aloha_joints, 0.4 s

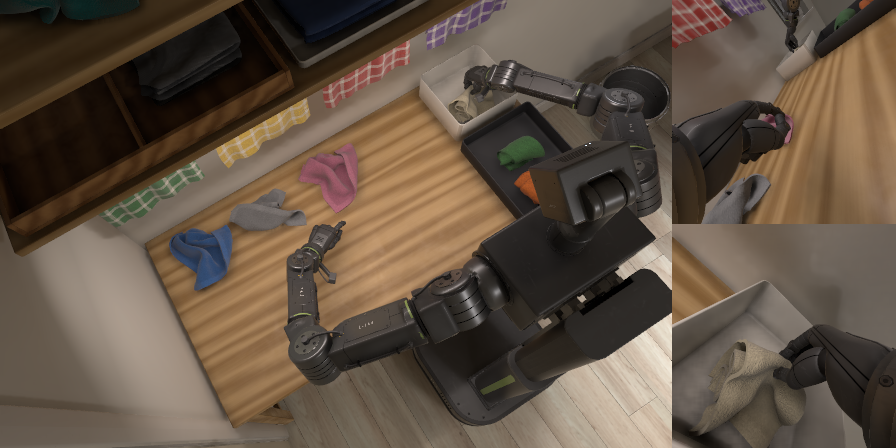R joints 51 45 -65 76 41 -46 39, 628 -291 885, 3 0 -100, 100 0 3, 1, tips 12 35 104, 19 48 106, 4 49 107, -11 41 103, -23 41 92. L joints 37 75 -73 94 -30 28 84, 450 312 882, 18 -25 -95, -54 78 -31, 0, tips 28 -66 79, 24 -92 102, 4 -33 54, -9 -31 49, -19 -31 46. Torso joints 805. Base. Camera -59 452 2288, 36 -11 -93, -52 -85 -10
[0.646, 1.314, -1.270, 1.636, -0.518, 0.484, 1.459, 0.00, 0.028, -0.066, 0.079, 0.024, -0.092, 0.102, 0.004, -0.033, 0.054, -0.009, -0.031, 0.049, -0.019, -0.031, 0.046, 0.884, 0.793, -1.137, 1.331, 0.724, -0.801, 0.678, 0.02, 0.012, 0.035, 0.104, 0.019, 0.048, 0.106, 0.004, 0.049, 0.107, -0.011, 0.041, 0.103, -0.023, 0.041, 0.092, 0.805, 0.000, 0.000, 0.000]

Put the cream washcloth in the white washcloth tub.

[0.645, 1.314, -1.269, 1.636, -0.517, 0.484, 1.457, 0.00, 0.028, -0.066, 0.079, 0.024, -0.092, 0.102, 0.004, -0.033, 0.054, -0.009, -0.031, 0.049, -0.018, -0.032, 0.046, 0.907, 0.666, -1.145, 1.084, 0.744, -0.684, 0.581, 0.00, 0.018, 0.064, 0.087, 0.016, 0.028, 0.096, 0.004, 0.036, 0.101, -0.011, 0.040, 0.103, -0.023, 0.041, 0.092, 0.805, 0.000, 0.000, 0.000]
